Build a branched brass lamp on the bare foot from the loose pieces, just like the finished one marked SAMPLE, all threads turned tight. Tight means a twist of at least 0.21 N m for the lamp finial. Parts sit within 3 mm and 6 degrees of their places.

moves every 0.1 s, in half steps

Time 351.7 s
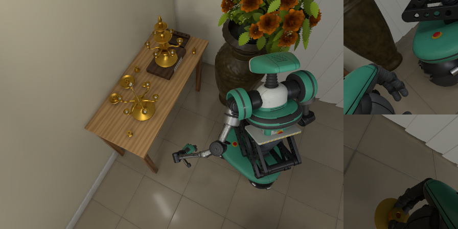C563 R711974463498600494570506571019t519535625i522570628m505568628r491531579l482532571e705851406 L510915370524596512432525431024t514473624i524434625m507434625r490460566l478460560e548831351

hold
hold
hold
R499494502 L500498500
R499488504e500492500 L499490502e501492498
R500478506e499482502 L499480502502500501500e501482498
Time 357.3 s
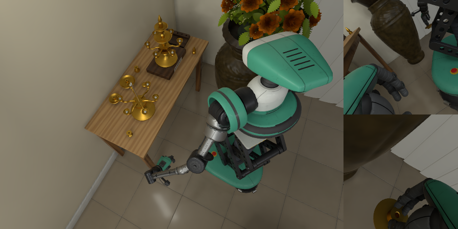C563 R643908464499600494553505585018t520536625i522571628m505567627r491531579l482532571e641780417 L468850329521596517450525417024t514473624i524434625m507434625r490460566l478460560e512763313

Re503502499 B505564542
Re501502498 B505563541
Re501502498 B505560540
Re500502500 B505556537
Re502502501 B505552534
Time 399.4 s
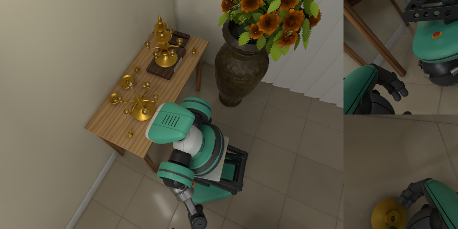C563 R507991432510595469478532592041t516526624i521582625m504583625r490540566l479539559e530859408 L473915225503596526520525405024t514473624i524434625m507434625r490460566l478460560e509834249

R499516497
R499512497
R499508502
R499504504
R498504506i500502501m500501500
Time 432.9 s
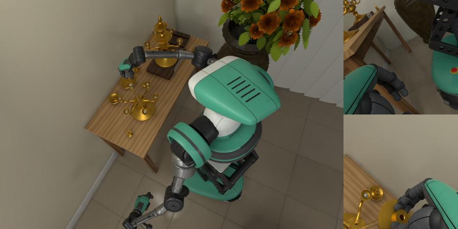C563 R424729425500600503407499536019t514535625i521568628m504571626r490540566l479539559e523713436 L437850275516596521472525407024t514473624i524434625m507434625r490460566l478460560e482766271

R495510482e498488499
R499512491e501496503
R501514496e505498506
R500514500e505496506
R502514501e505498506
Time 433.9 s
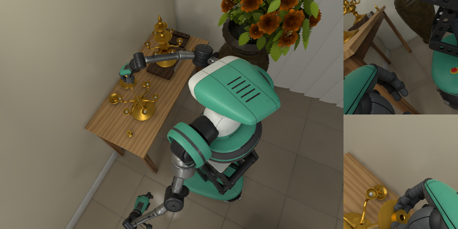C563 R423736422500600503407499536019t514535625i521568628m504570626r490540566l479539559e524712437 L437850275516596521472525407024t514473624i524434625m507434625r490460566l478460560e482766271

hold
R501506498
R501518498
R502528501
R502532501
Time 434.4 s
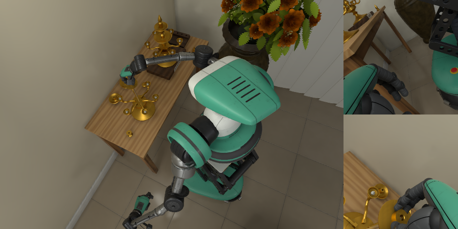C563 R423740422500600503407499536019t514535625i521568628m504570626r490540566l479539559e524714438 L437850275516596521472525407024t514473624i524434625m507434625r490460566l478460560e482766271

R502536501
R500538500
R500538500
R500534500
R500528500t498504499
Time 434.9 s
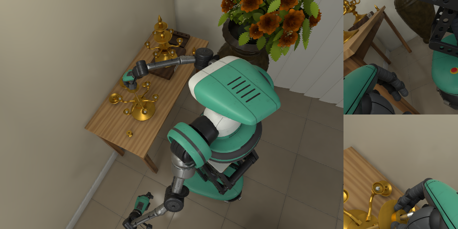C563 R423750422500600503407499536019t514535625i521567628m504570626r490540566l479539559e525719438 L437850275516596521472525407024t514473624i524434625m507434625r490460566l478460560e482766271

R500520500t498505499
R502512501t498507498
Rt499512496
Rt500514496
Rt500516495
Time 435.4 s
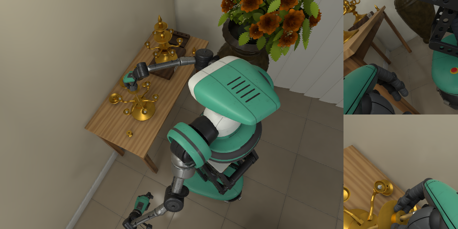C563 R423753422500600503407499536019t513533625i521566627m504569626r490540566l479539559e526721438 L437850275516596521472525407024t514473624i524434625m507434625r490460566l478460560e482766271

hold
Rt499507498i500510501
Rt499510497i499513501
Rt500512496i498514501
Rt500514496i500511500
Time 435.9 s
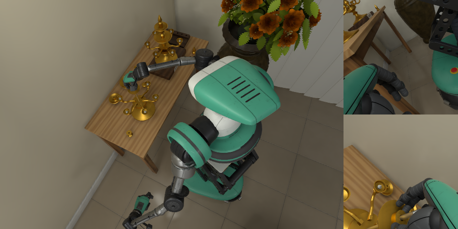C563 R423753422500600503407499536025t514534625i520580629m504570626r490540566l479539559e526721438 L437850275516596521472525407024t514473624i524434625m507434625r490460566l478460560e482766271

Rt500516495i501509499
Rt500517494
Rt499517494i501502499
hold
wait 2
Rt498510498m500493500
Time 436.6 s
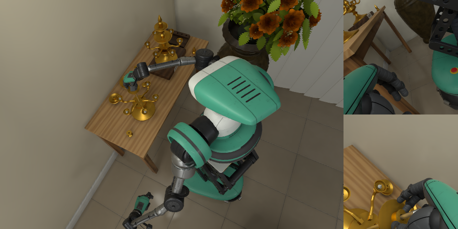C563 R423753422500600503407499536027t514536624i521585627m504571626r490540566l479539559e526721438 L437850275516596521472525407024t514473624i524434625m507434625r490460566l478460560e482766271

Rt499517496
Rt500522493
Rt500525491m500492499
Rt499523492m500492499
Rt498521492m500492499
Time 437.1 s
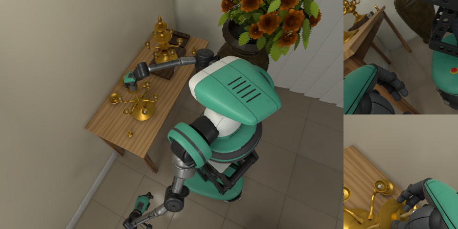C563 R424753422500600503407499536026t514538625i521585627m503573629r490540566l479539559e526721438 L437850275516596522472525407024t514473624i524434625m507434625r490460566l478460560e482766271

hold
L500500500
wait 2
R497498503497500501500
R499498504494500505500
R500498506491500508500
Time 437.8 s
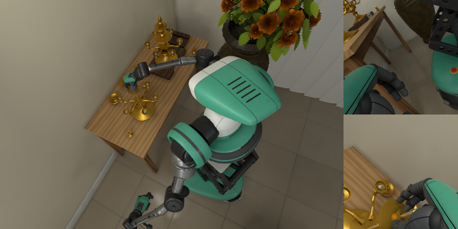C563 R424753422499600502407498536025t514539625i521585627m502573629r490540566l479539559e526722439 L437850275516596522472525407024t514473624i524434625m507434625r490460566l478460560e482766271

R500498506489498509500
R500498506486500510500
R501498504484500512500e522516515
R503498505481500513500
R503498505481498513500
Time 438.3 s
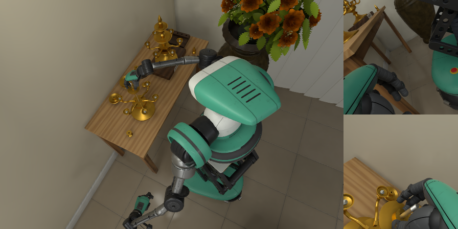C563 R424753422490599492407494536025t514539625i521585627m502573630r490540566l479539559e531726442 L437850275516596522472525407024t514473624i524434625m507434625r490460566l478460560e482766271

R502498507481500513500
R502500507483500514500
R502500507483500514500
R503500505484500512500
R501500504484500512500
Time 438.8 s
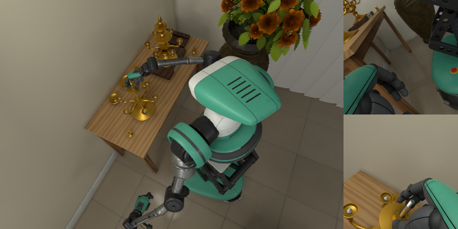C563 R424752422479595476408488537025t513540625i521585627m502574630r490540566l479539559e537731445 L437850275516596522472525407024t514473624i524434625m507434625r490460566l478460560e482766271

R500498506484500510500
R500500506487500509500
R501500504491500508500
R499500504494500505500
R499498504
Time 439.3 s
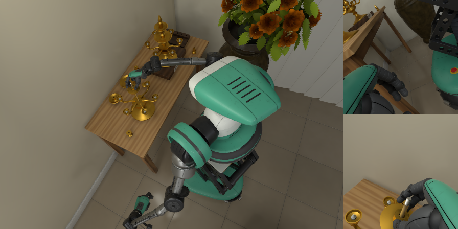C563 R424752422472591468409485538025t513540625i521585627m502575630r490540566l479539559e541735446 L437850275516596522472525407024t514473624i524434625m507434625r490460566l478460560e482766271

hold
hold
R499508504e503498503
R499516504497500501500e506504502
R499526504497500503500e508512500
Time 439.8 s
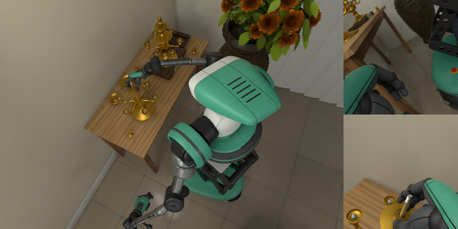C563 R424754423472590467409486538025t512540625i521585627m502575630r490540566l479539559e541735446 L437850275516596522472525407024t514473624i524434625m507434625r490460566l478460560e482766271

R499532504497500503500
R499536504497500503500
R499540504
R499546504497500501500
R499552504
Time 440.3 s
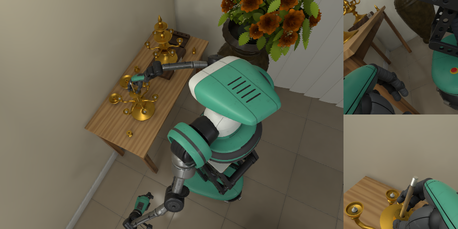C563 R425764423470589465409485538025t512540625i521585627m502575630r490540566l479539559e543740445 L438850275516596522472525407024t514473624i524434625m507434625r490460566l478460560e482766271

R497556503
R497556501
R497552501
R497548501
R497542503
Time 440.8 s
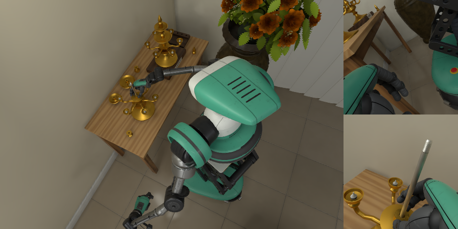C563 R424777423470589465409485538025t512540625i521585627m502575630r490540566l479539559e545745443 L437850275516596521472525407024t514473624i524434625m507434625r490460566l478460560e482766271

R497538503
R497530501e501504496
R497524501
R497518503
R499518504
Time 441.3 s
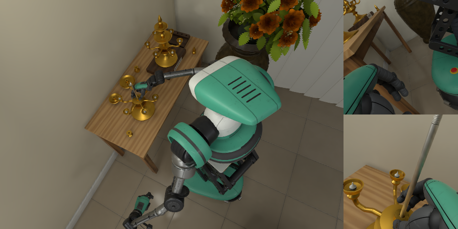C563 R424783423470589465409485538025t512540625i521585627m502575630r490540566l479539559e545747442 L438850275516596522472525407024t514473624i524434625m507434625r490460566l478460560e482766271

hold
R497506503
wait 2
Rt495484501m500511501
hold
Rt496483501m500512501
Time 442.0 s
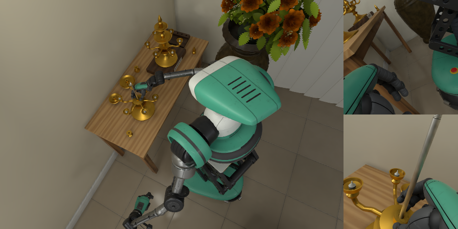C563 R424784423470589465409484538031t510535625i521585627m503578630r490540566l479539559e545748441 L437850275516596522472525407024t514473624i524434625m507434625r490460566l478460560e482766271

R501502498t498485499i500501500m500506498
Rt498488498i500502499m501504498
Rt499490497m501502498
Rt499497499m501499498
Rt500503500m500500498
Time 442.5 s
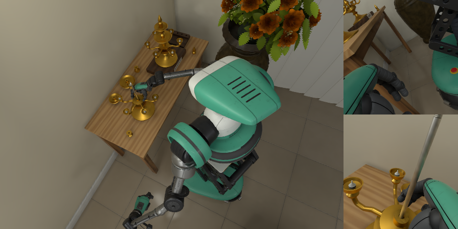C563 R424785423470589465409485538058t507514623i521587626m503588629r490540566l479539559e545748441 L437850275516596521472525407024t514473624i524434625m507434625r490460566l478460560e482766271

Rt500506500m500500498
Ri500501499m500500498
Rt500503500
R500500500t500502500
hold
hold
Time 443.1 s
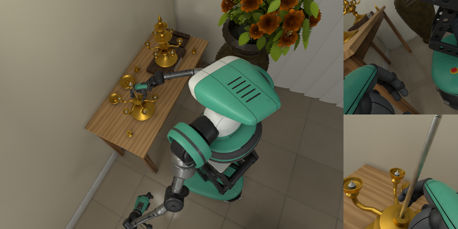C563 R424785423470589465409485538052t507521623i522588625m503587626r490540566l479539559e545748441 L437850275516596521472525407024t514473624i524434625m507434625r490460566l478460560e482766271

R505488506t501501500 L492482512496492499500
R508476509t502501500 L482464524490482497500
R510466514t501500500 L474444536489474496500
R513466512t499500500 L469432545487466496500
R512466514t499500500 L463418553487460494500
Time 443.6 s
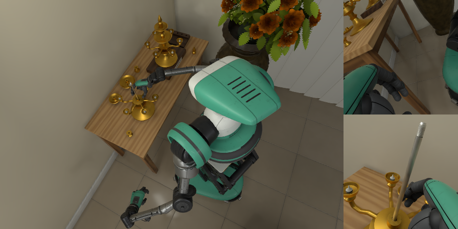C563 R426778425470589465409485538051t507521623i522588625m503587626r490540566l479539559e547746443 L432838283515598516492517402024t514473624i524434625m507434625r490460566l478460560e491768270

R512464514500502500500 L458410556490456491500
R511460518500508500500 L455406557495456490500
R512458523500518500500 L457404558498454487500
R510456536499530502500 L458404556502454488500
R511460552497540501500 L458404554504456487500
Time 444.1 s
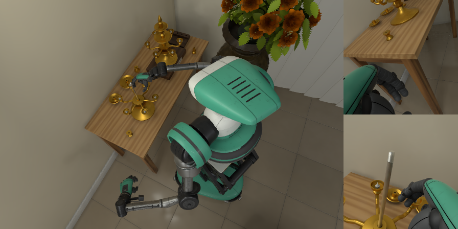C563 R429768432464588470416484552051t507521623i522588625m503587626r490540566l479539559e549744446 L421815297518597518531512406024t514473624i524434625m507434625r490460566l478460560e498770273

R515466567496548501500e512494510 L458404554508456488500
R521472574496552499500 L456402553508456488500e487514523
R524478570498552499500 L459402552510458488500e482514526
R525484560498548499500 L461404551512458489500
R524492545498540499500 L465410546513460491500
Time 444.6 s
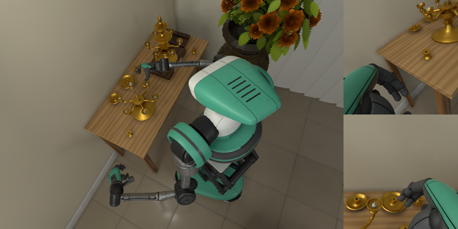C563 R434762449454587484445486582051t507521623i522588625m503587626r490540566l479539559e552744448 L410790310518593532564514425024t514473624i524434625m507434625r490460566l478460560e494773278

R521494534497530501500 L468420542511466493500
R513496519498518499500 L475434534510472495500
L481450528508478496500
L490470514505486497500
hold
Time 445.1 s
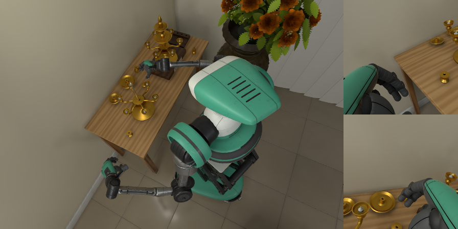C563 R436762453453587488454487588051t507521623i522588625m503587626r490540566l479539559e553744448 L405777317515590541578515440024t514473624i524434625m507434625r490460566l478460560e490774281

L500498500
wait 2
Rt500499500i499501500m501499499
Rt501492502i498505501m501488496
Rt504480502i496511500m501469482
Rt507474501i495514499m501463464
Rt507474498i496512498m502471460
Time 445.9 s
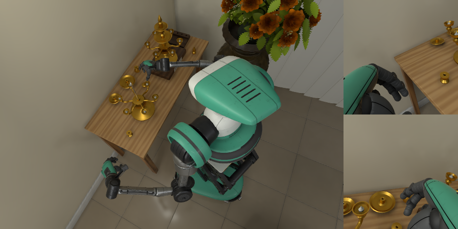C563 R436762453453587488454487588059t511504626i518599626m505557608r490540566l479539559e552744448 L405777317514590542578515439024t514473624i524434625m507434625r490460566l478460560e490774281

Rm501486470
Ri499502499
Rm500498493
Rm500500495
hold
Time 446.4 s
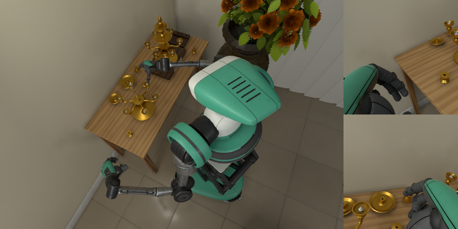C563 R436762453453587488454487588071t515488623i515605624m506543577r490540566l479539559e552744448 L405777317514590542578515439024t514473624i524434625m507434625r490460566l478460560e490774281

hold
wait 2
B503499500
B509497502
L499500502 B517495504
B524493506
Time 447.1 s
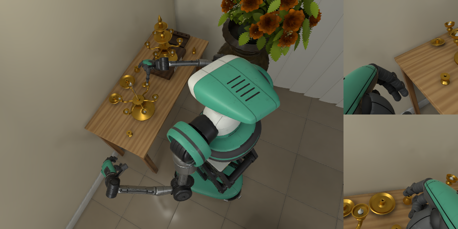C563 R434761455453587488454487588072t515488623i515605624m506544574r490540566l479539559e550744451 L404777319514590542578516440024t514473624i524434625m507434625r490460566l478460560e489774284

B530491508
B536489509
B540488510
B543488511
B544488512
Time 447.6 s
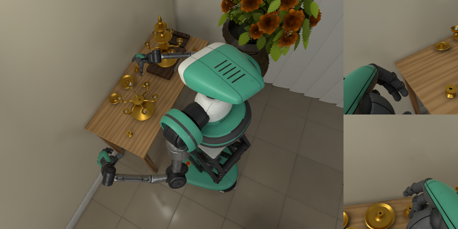C563 R422762468453587487451487586072t515488623i515605624m506544574r490540566l479539559e539744468 L396777332513590542580516442024t514473624i524434625m507434625r490460566l478460560e482774299

B544487511
B542487511
B539489510
B534490509
B528492507
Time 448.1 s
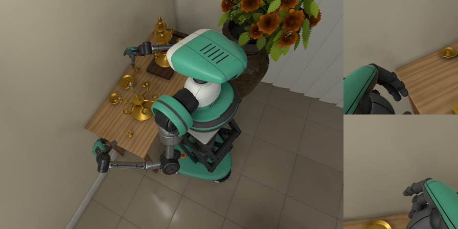C563 R409762482454587485448487584072t515488623i515605624m506544574r490540566l479539559e524744486 L388777345511590542582515445024t514473624i524434625m507434625r490460566l478460560e474774316

B521494505
B514496503
hold
hold
hold
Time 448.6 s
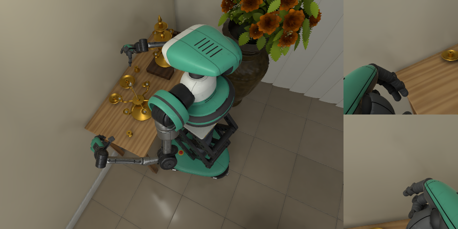C563 R403762487454587484447487584072t515488623i515605624m506544574r490540566l479539559e520744492 L384777350511590542583515446024t514473624i524434625m507434625r490460566l478460560e472774321

hold
hold
hold
hold
hold
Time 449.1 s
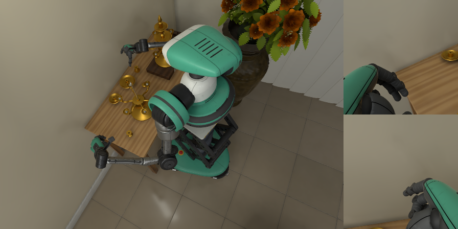C563 R403762487454587484447487584072t515488623i515605624m506544574r490540566l479539559e520744492 L384777350511590543583515446024t514473624i524434625m507434625r490460566l478460560e472774321

hold
hold
hold
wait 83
R500524508500512500500t500509502i500489502
R499548516500524500500t500515502i500484502
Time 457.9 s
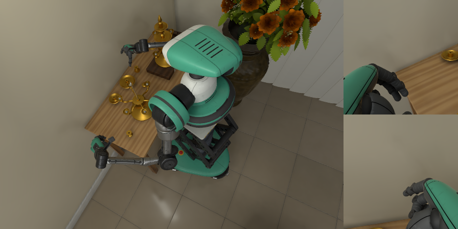C563 R403763488454587486449487585069t515489623i515603624m506544574r490540566l479539559e520745491 L384777350511590543583515446024t514473624i524434625m507434625r490460566l478460560e472774321

R499574523499534497500t500516501i500483501
R501584530497538497500t500511500i500488500
R506594533497542497500t500509500i500489500e485526468
R513596538497546497500t500505500i500495500e483524467
R522592543497546497500t500505500i500495500e484522470
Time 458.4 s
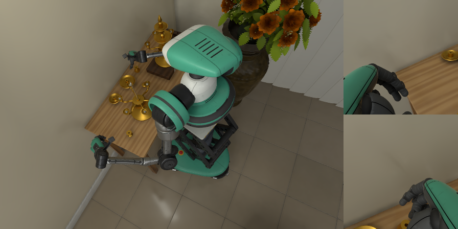C563 R404782495453588497476490596041t515507625i515582625m506544574r490540566l479539559e517751484 L384777350511590543583515446024t514473624i524434625m507434625r490460566l478460560e472774321

R529586549495544496500e487522473
R532568554493538496500t500503500e493514483
R530550558492532498500t500503500e497506491
R522538551490524499500t500503500e495500496
R513532540490516499500t500504500i500495500
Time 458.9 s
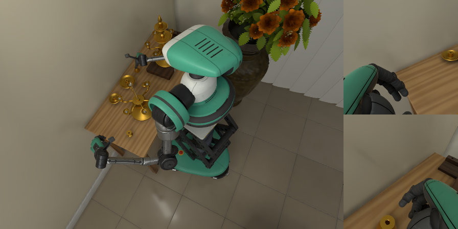C563 R411800508456590507508496600034t515512625i515579625m506544574r490540566l479539559e515754480 L384777350511590543583515446024t514473624i524434625m507434625r490460566l478460560e472774321

R504520522494508500500t500501500i499500500
hold
Ri500503500
hold
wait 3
R498500499
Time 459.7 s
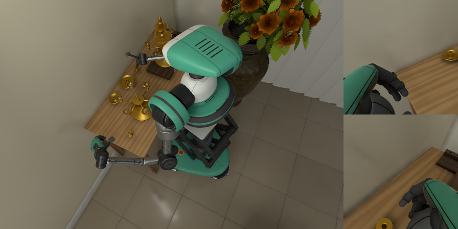C563 R412803512456590506514500599033t515514625i515580625m506544574r490540566l479539559e514754479 L384777350511590543583515446024t514473624i524434625m507434625r490460566l478460560e472774321

hold
hold
hold
R494516498
R487532496498502499500
R482542497
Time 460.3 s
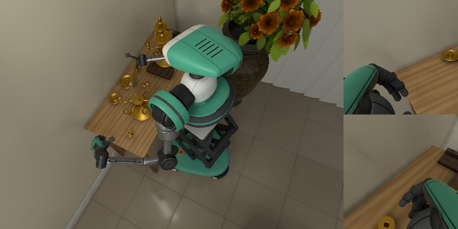C563 R411805512457590506514500599033t515514625i515580625m506544574r490540566l479539559e512754478 L384777350511590543583515446024t514473624i524434625m507434625r490460566l478460560e472774321

R482540499
R484536499
R487528500
R494514500
hold
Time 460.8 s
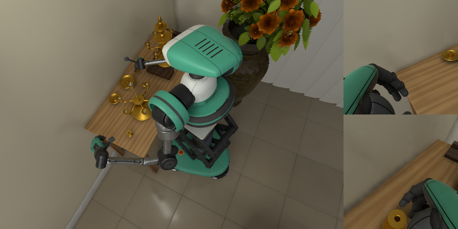C563 R407814512457590506515501599033t515514625i515580625m506544574r490540566l479539559e507754473 L384777350511590543583515446024t514473624i524434625m507434625r490460566l478460560e472774321

hold
hold
Rt500503500i500497500
Rt500505500i500495500
Rt500505500
Rt500505500i500495500
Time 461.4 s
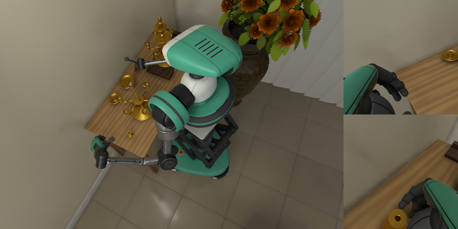C563 R407814512457590506514501599026t515518625i515576626m506544574r490540566l479539559e507754472 L384777350511590543583515446024t514473624i524434625m507434625r490460566l478460560e472774321

Rt500504500i500495500
Rt500504500i500495500
Rt500505500i500495500
Rt500505500i500495500
Rt500505500i500495500
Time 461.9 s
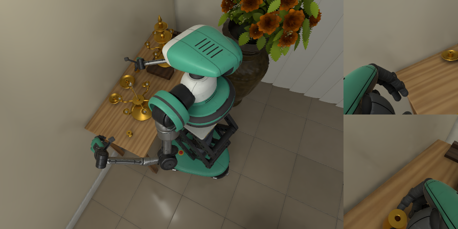C563 R407814512457590506515501599016t515524625i516569626m506543574r490540566l479539559e507754473 L384777350511590543583515446024t514473624i524434625m507434625r490460566l478460560e472774321

Rt500505500i500495500
Rt500505500i500494500
Rt500500499i500494500
R499500502t500503499i500498499
Rt501513497i501489497m500500499r500500499l500500499
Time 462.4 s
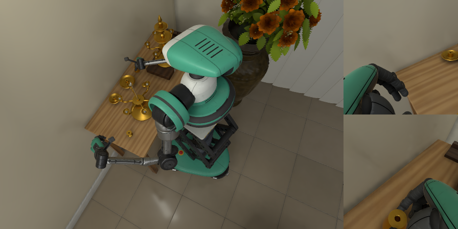C563 R407815512457590506514501599013t515526625i516564626m506544574r490540566l479539559e507754472 L384777350511590543583515446024t514473624i524434625m507434625r490460566l478460560e472774321

Rt502524493i503481493m500500497r500500497l500500497
Rt503530489i504475489
Rt503528490i504475489m500500497r500500497
R500492500i504474489m500500497r500500497l501500498
R500484500m500500497l501501498
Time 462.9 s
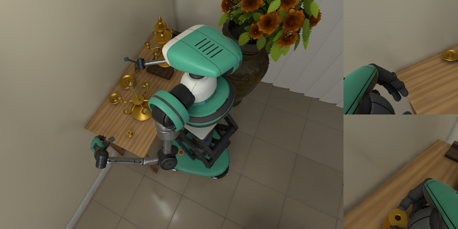C563 R407815512457590506515501599009t515529624i516563625m506544570r490540562l479539556e507754472 L384777350511590543583515446024t514473624i524434625m507434625r490460566l478460560e472774321

R500474500m500500497r500500497l501501498
R500468500m500500497r500500497l500500498
R501464498
R501464498t505527490m500500497r500501497l500500498
R502466501
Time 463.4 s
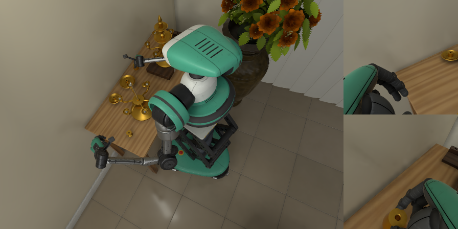C563 R407807512457590506515501599008t514530624i519563625m506544565r490540558l479540553e508753475 L384777350511590543583515446024t514473624i524434625m507434625r490460566l478460560e472774321

R502472501t506527490m500500497l500501498
R500482500
Rt507527490m500501498r499501499l500501499
hold
hold
